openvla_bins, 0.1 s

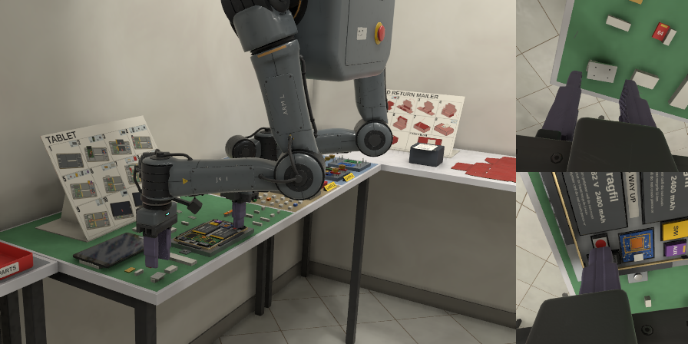R -54 141 1619, -4 97 26, -86 -16 49, 0. L -225 193 1310, -3 97 26, 37 -23 90, 40. Base. Camera 583, 3 -97 -26

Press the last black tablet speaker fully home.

129 120 128 128 130 128 57 127 135 131 128 128 128 109 128 128 128
